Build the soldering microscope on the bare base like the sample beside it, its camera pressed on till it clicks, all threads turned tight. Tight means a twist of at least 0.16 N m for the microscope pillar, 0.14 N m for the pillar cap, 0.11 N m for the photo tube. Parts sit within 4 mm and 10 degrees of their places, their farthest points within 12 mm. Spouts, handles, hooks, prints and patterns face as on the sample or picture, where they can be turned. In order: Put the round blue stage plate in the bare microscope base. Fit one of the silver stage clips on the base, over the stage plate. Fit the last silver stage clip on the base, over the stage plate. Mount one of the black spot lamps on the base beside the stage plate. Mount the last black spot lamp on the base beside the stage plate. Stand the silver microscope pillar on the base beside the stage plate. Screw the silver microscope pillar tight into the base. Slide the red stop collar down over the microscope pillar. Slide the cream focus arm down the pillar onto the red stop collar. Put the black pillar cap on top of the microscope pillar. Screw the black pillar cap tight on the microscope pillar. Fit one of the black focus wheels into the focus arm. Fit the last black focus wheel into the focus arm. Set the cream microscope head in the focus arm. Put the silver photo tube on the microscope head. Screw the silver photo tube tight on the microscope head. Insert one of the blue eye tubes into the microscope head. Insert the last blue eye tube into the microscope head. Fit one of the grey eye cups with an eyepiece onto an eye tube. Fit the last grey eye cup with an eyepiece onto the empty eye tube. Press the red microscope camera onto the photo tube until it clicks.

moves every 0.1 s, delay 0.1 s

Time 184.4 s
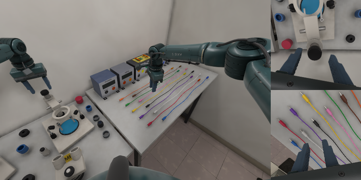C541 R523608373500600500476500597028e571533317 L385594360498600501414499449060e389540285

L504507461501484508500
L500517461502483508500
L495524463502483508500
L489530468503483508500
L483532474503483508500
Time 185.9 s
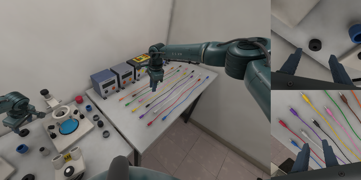C541 R523607373500600500476500597028e571533317 L355635334454589503488497401060e375551265

L489514501504495503500
hold
hold
L501500500500500500500
hold
hold
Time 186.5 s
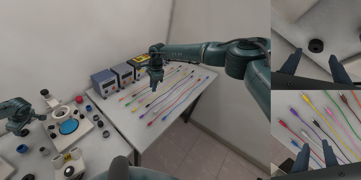C541 R523607373500600500476500597028e571533317 L351640334451587504494501400060e377555267

L497506500
L494512501
L490519501
L488522501
L489520500
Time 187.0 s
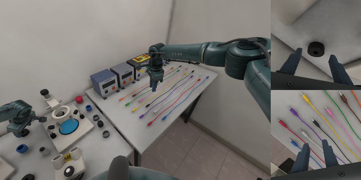C541 R523607373500600500476500597028e571533317 L348646334451587504495501400060e378558268

L492514500
hold
L499502500
hold
hold
L500500500500500500460
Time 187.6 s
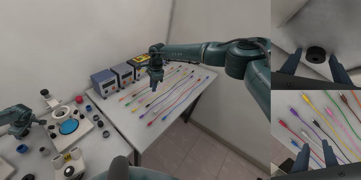C541 R523607373500600500476500597028e571533317 L345651335451587504494501400060e381562270

L500500500500500500460
L500500500500500500460
L500500500500500500460
L500500500500500500490
L500500500500500500490
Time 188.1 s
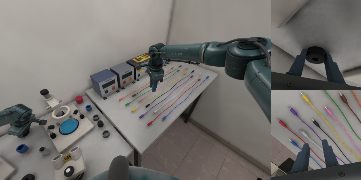C541 R523607373500600500476500597028e571533317 L345651335451587504494501400039e381562270

L500500500500500500490
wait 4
R496500495500496500500 L500497500
R491500488500491500500 L500492500e497492499
R482500477500483500500 L500483500501498499500
R476499469500476500500 L503475499501496498500
R471499463500470500500 L511465496503493495500
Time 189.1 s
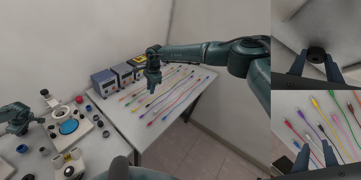C541 R518607366500600500459500591028e572532316 L345646335451587504496502400039e379559270

R469500460500469500500 L519457492504491492500
R469500461500470500500 L529457487505489491500
R472499464500472500500 L538462484504488491500
R479500473499479500500 L544469482504488491500
R487500482499487500500 L548473481504488491500e492488482
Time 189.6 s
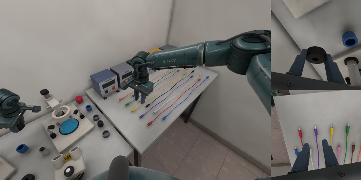C541 R503606346499600500417499556028e569529316 L362624328465593503516509402039e370548256

R494500492500494500500 L550477480503488491500e494489485
R498500498500498500500 L551480479502488491500
L552483478502488491500
L553485478502487491500
L554486478502487491500
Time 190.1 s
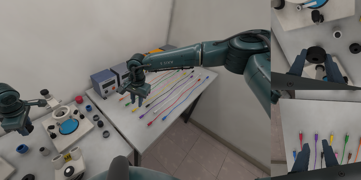C541 R501606344500600500414500551028e569529317 L388614317479598502538510408039e368544249

L554487478502487491500
L554489478501488491500
L554489478501488491500
L553490478500488491500e501497506
L550491480500488492500e503496511
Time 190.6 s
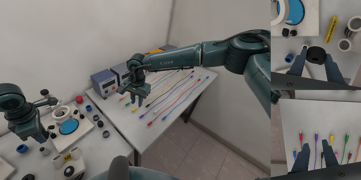C541 R501606344500600500414500551028e568529317 L415608305494600502559505419039e368544249

L540493484500490493500
L527495489499494495500
L514497495499497497500
hold
hold
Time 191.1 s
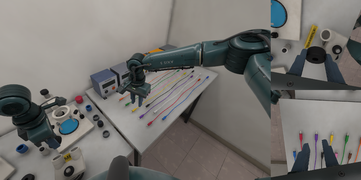C541 R501606344500600500414500552028e569529317 L428605300501600501567500426039e369543253

hold
B500502503
B499506512
B498511526
B497517540
B496523552
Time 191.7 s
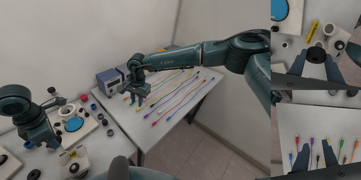C541 R501606344499600500414500552028e568528316 L427605300500600501567500426039e369543253

B495528562
B495531570
B494533575
B493534578
B493535578
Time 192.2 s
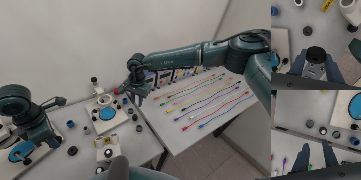C541 R501606344500600500414500552028e568528316 L428605300501600501567500426039e369543252

B494534576
B494532571
B494528564
B495524555
B497519544
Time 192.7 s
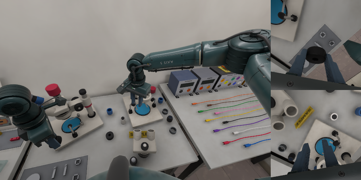C541 R501606344500600500414500552028e569529317 L428605300501600501567500425039e369543253

B498513531
B499507516
hold
hold
hold
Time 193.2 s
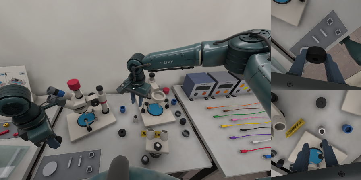C541 R501606344500600500414500552028e568528317 L428605300501600501567500425039e369543253

hold
hold
R500502500 L500502500
R500509500e500509500 L500508500e500509500
R500518500e500518500 L500517500e500518500
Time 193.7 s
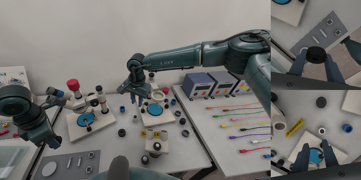C541 R501607344499600500414500552028e568529317 L427605300501600501567500426039e369543253

R500524500e500524500 L500524500e500524500
R500526500e500525500 L500527500e500524500
R500527500e499525500 L500528500e500525500
R500525500e500524500 L500524500e500524500
R500518500e501520500 L500518500e499522500
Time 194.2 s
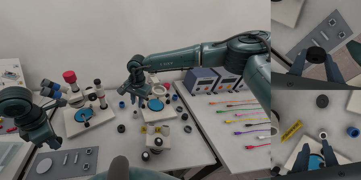C541 R501608344500600500414500552028e568529317 L428607300501600501567500426039e369543253

R500509500e501512499 Le500513500
L500502500
hold
hold
hold
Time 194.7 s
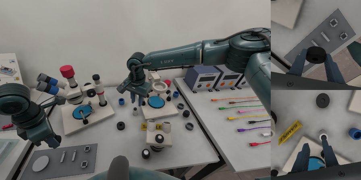C541 R501605344500600500414500551028e568528316 L427604300501600501567500426039e369542253

R498505498498504504532
R495510494496509509500
R492518490492515515500
R489522488489520519500
R487525487486522521500
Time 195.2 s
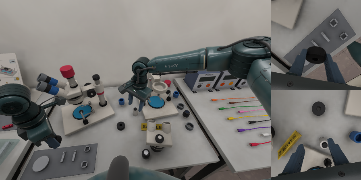C541 R498610341484598493424492565055e573532316 L428604300501600501567500425039e369542253

R484524487484522521500
R482523487482521520500
R482520489482519518500
R485516492485515514500
R489511495489510510500
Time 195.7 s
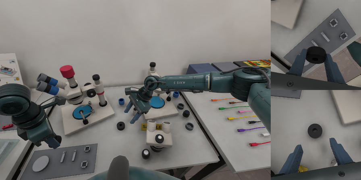C541 R489622334445580478458497591060e583553313 L427604300501600501567500426039e369542253

R494505498494505506500
hold
R500500500500500500500
hold
R500501499
R496505498
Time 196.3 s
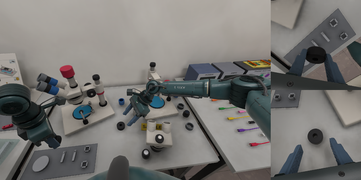C541 R488623334440576476463500593060e583556312 L428604300501600501567500426039e369542253

R492510496
R487516494
R485519493
R486517494
R490513496
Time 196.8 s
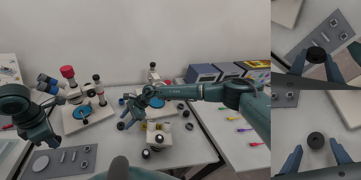C541 R482630331440576476462500593060e578561313 L428604300501600501567500426039e369542253

hold
R499502499
hold
R500500500
R500500500500500500460
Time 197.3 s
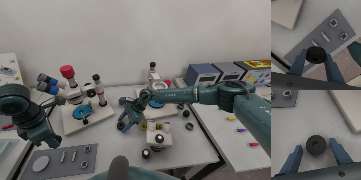C541 R480632330440576476463500593060e577562313 L428604300501600501567500425039e369542253

R500500500500500500460
R500500500500500500460
R500500500500500500460
R500500500500500500460
hold
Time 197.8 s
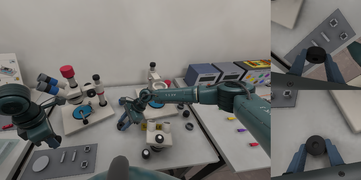C541 R480632330440576476463500593040e577562313 L428604300501600501567500426039e369542253

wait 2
R500497500 L508500502501502498500
R500492500499500500500 L518500506503504496500
R501483500498503501500 L533499513506506493500
R503474500497508502500 L544498519508508490500
R511463498494515503500 L549498524509510489500
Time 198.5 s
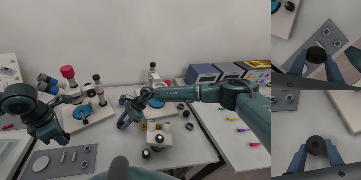C541 R481628330438575476465501594040e578560313 L437604304508599506562500421039e370543257

R521456496490520504500 L550498528510511489500
R530454494488523506500 L549497531511511489500
R535456494487523507500 L548497533512510489500e518505528
R539460495487522507500 L546497535512510489500
R541463497486522508500 L544497537513510490500
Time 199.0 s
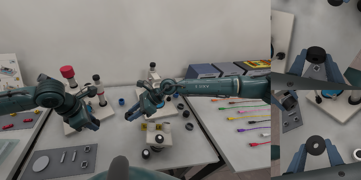C541 R494606328426566489501518598040e599549306 L463603319529593520546505411039e379547272

R544466499485521509500 L542497540513510490500
R546467503485520509500 L540496542514509490500
R548470507485520510500 L538496543514509491500
R549474512484519511500 L536496544514509491500
R550479518483518511500 L535496546515508491500e523510518
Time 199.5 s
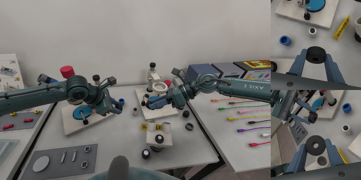C541 R518589330415552503531545583040e621544284 L484601339549581533532519407039e390553284

R549483525483518512500 L533496547515508491500e525508518
R545489533483517513500 L531496548516507492500
R541494540484516513500 L529496549516507492500
R534501547483515513500 L527496550517507493500
R527506551483515514500 L526496550517506493500
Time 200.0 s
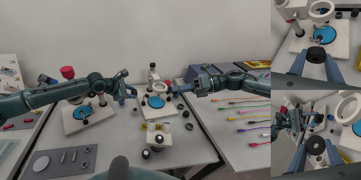C541 R543583349408534518539578550040e627546273 L503599366567559545523541412039e407560295

R518512554483514515500 L525495549516505493500
R512515556483514515500 L524496546515504493500
R505518556482513516500 L519497535513503495500
R499519555482512516500 L514499521509502497500
R491520553483511517500 L507499510
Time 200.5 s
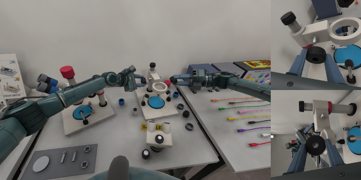C541 R549591377406516531521597514040e614556290 L514597385576541551522559422039e425569299

R486520549484509516500
R484517535488507513500
R485510521492505509500
R490504509495503505500
hold
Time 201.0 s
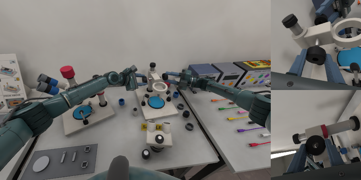C541 R543598393408504540501600493040e597566302 L515597386576540552522559422039e426570299

R499500501500500500500
hold
hold
R495500498500500499500 L505499501500500499500
R491499496 L510498502
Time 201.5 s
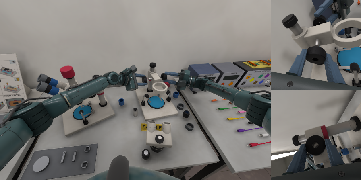C541 R542598393408504540501600493040e597566302 L515597386576540552522559422039e427570299

R490499496 L512499503
R491500497 L510499503501500500500
R491501498 L509500503
R490500497 L510500503
R486500496500498500500 L513500503
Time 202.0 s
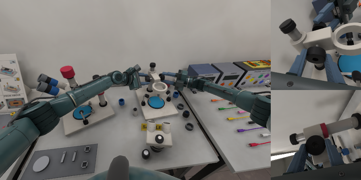C541 R538598392409505541502600493040e599566301 L520597387576539552522559423039e431570300

R482500495 L516499503
R479500494 L518499503
R478501494 L519499503
R481501496
R486501497500497501500 L515499502
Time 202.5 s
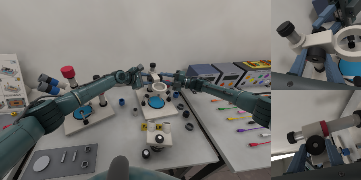C541 R535598391409505542502600493040e600566301 L523597389575541553522559423038e435569301

R493501499 L509499500
R497501500 L504499499
R498500500 Le500500500
L503499499
R499500500
